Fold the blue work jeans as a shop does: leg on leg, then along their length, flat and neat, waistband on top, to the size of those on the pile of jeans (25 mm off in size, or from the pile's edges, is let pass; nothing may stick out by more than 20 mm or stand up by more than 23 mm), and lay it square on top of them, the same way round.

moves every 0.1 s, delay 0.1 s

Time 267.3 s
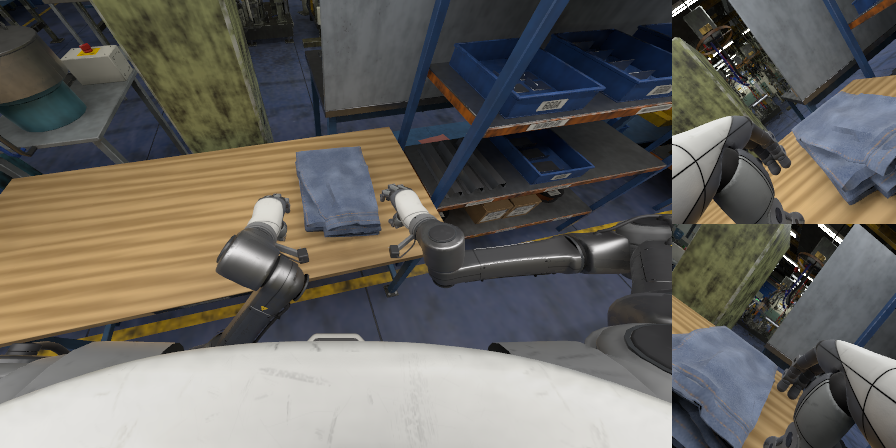C557 R540632347489589545481453586052t513517634i525585635m506585635r488585631e635582289 L467623330498594534505534406052t513483634i524415635m507415635r488415631e426644242 E500557

R508491524491502498500
R509491524491502498500
R509491523491502498500
R509491523491502498500
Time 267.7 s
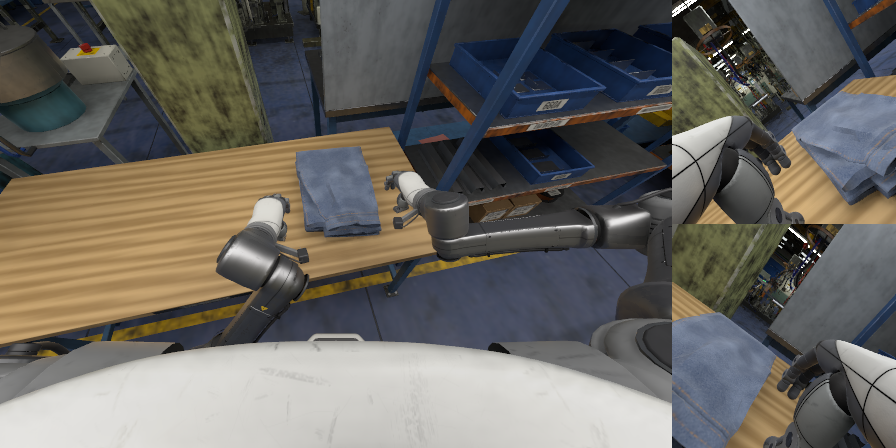C557 R543629356493593535482464592052t513517634i525585635m506585635r488585631e635571294 L467623329498594534505534406052t513483634i524415635m507415635r488415631e426644242 E500557

R508491524491501498500e497474513
R508491524491501498500e496474513
R509491524492502498500e494476513
R509491524492502498500
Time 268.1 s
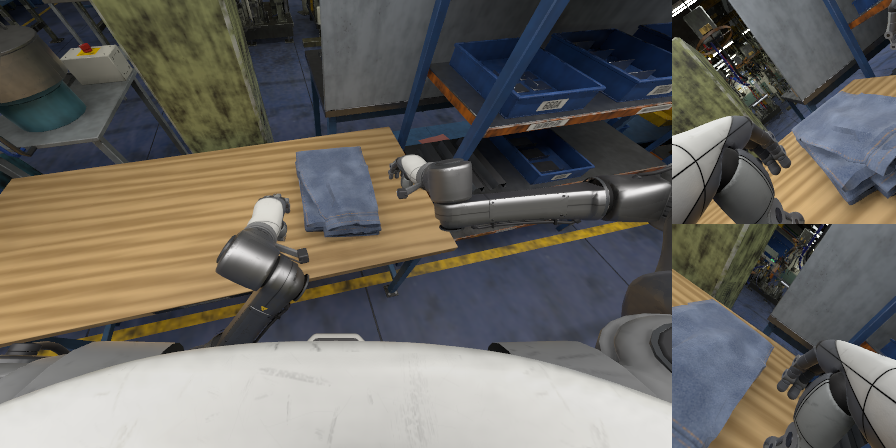C557 R548626367496598520483479596052t513517634i525585635m506585635r488585631e635561299 L467623329498594534505534406052t513483634i524415635m507415635r488415631e426644242 E500557

R509492524491502498500
R508491524491502498500
R508491523492502498500
R506493517494501499500
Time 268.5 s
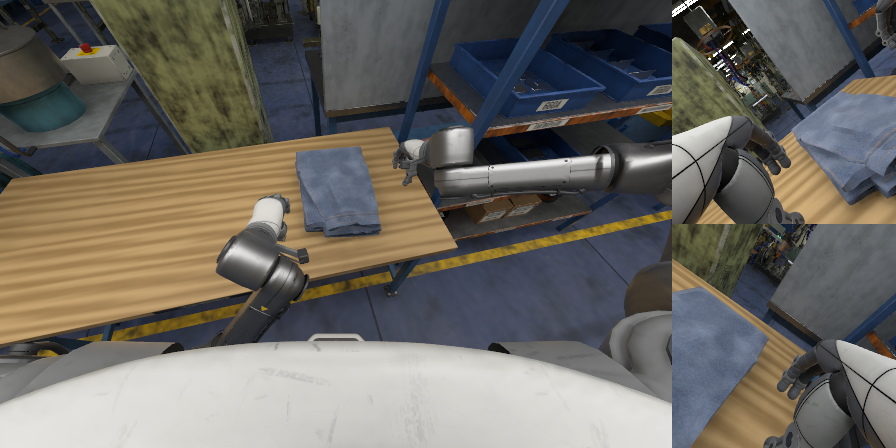C557 R552623376499600508485492599052t513517634i525585635m506585635r488585631e632552304 L467623329498594534505534406052t513483634i524415635m507415635r488415631e426644242 E500557

R503496508
hold
hold
hold
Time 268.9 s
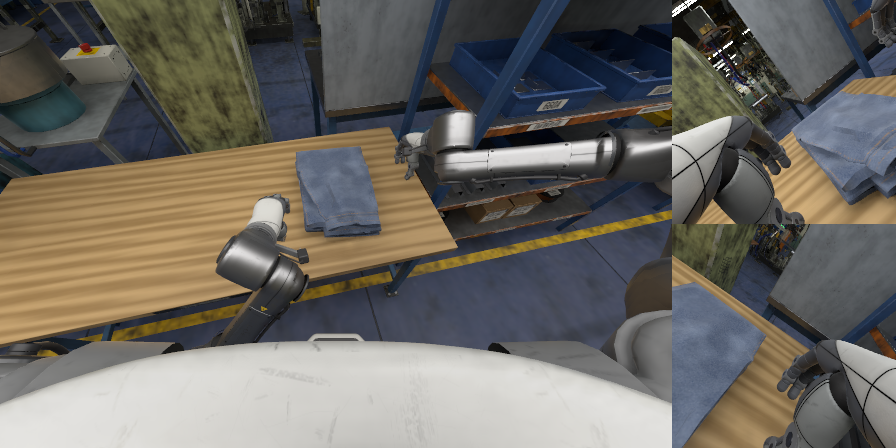C557 R553622380499600504486496599052t513517634i525585635m506585635r488585631e630549306 L467623329498594534505534406052t513483634i524415635m507415635r488415631e426644242 E500557

hold
hold
R497499500
R497499500
hold
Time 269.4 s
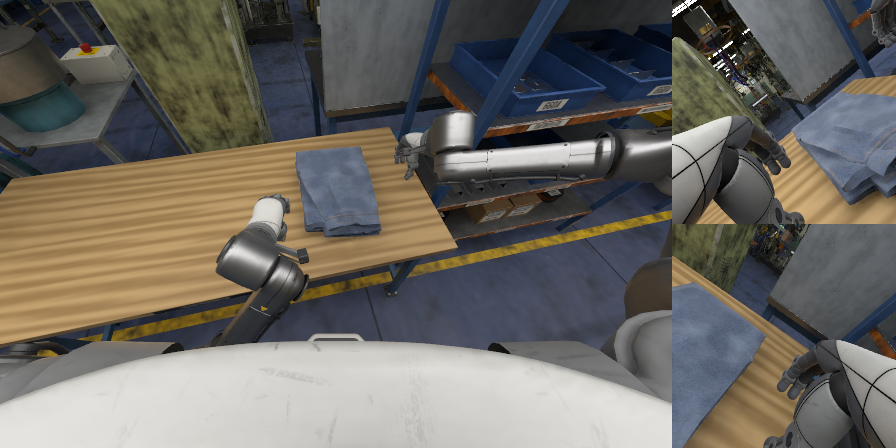C557 R553622380499600504486496599052t513517634i525585635m506585635r488585631e630549306 L467623329498594534505534406052t513483634i524415635m507415635r488415631e426644242 E500557

hold
R500499494501499500500
R500499489502498500500
R501499482503497501500e509499490
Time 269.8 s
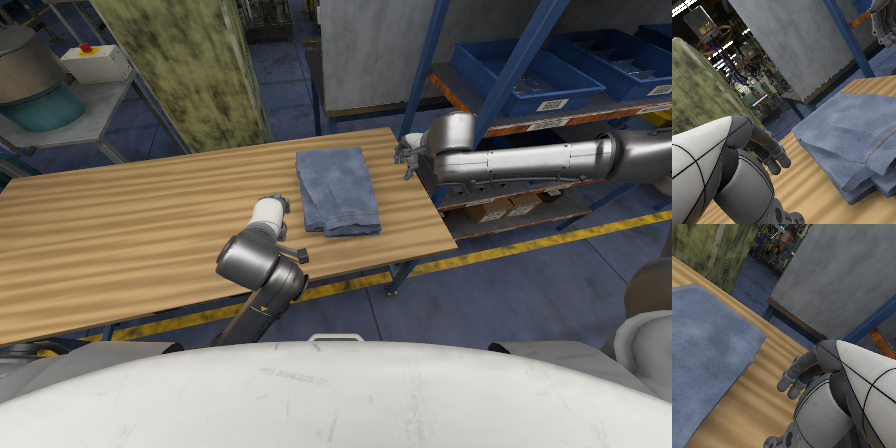C557 R553622379499600504485496599052t513517634i525585635m506585635r488585631e630549306 L467623329498594534505534406052t513483634i524415635m507415635r488415631e426644242 E500557

R501499476503496501500
R502499470504495501500
R502500467505494501500
R503500465505494501500
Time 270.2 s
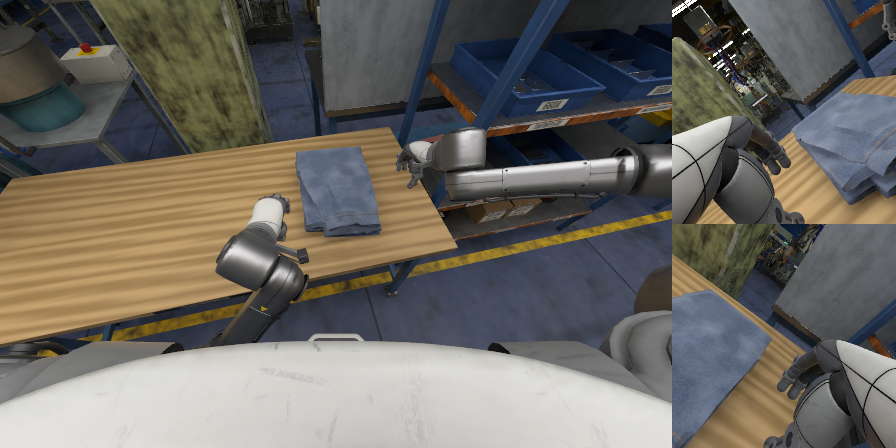C557 R554622369497599510479489597052t513517634i525585635m506585635r488585631e635550300 L467623329498594534505534406052t513483634i524415635m507415635r488415631e426644242 E500557

R503500465505494502500
R502500465505494502500
R502500466505494501500
R502500469504494501500e512500478
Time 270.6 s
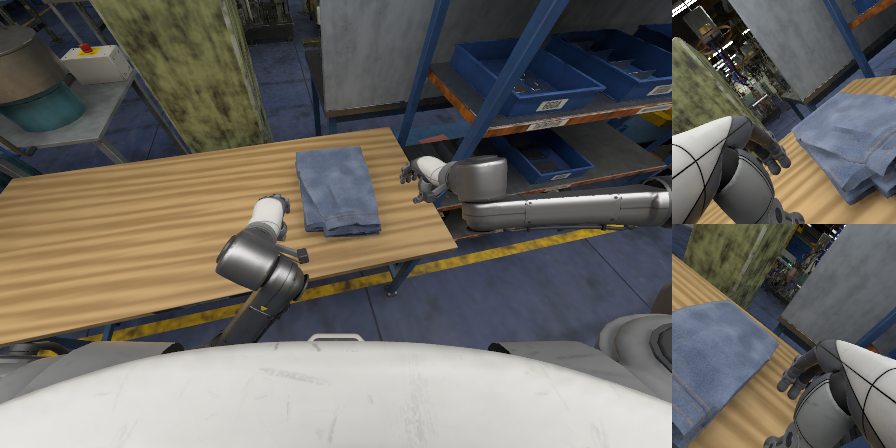C557 R555622356494598518471481594052t513517634i525585635m506585635r488585631e642553289 L467623329498594534504534406052t513483634i524415635m507415635r488415631e426644242 E500557

R502501473503495501500e510498481
R501500479503496501500
R500500485
R499500492501499501500
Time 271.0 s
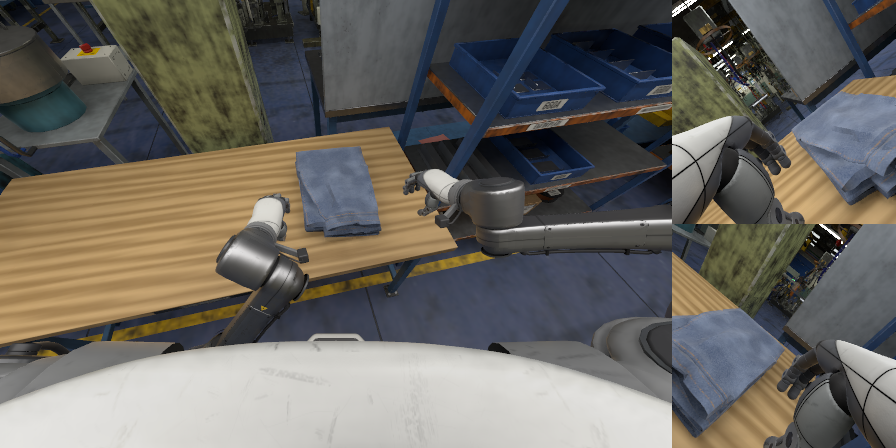C557 R556622346492597523466476591052t513517634i525585635m506585635r488585631e647553281 L467623330498594534504534406052t513483634i524415635m507415635r488415631e426644242 E500557

hold
hold
hold
hold
Rt502511501i501512500m500505502r500501500
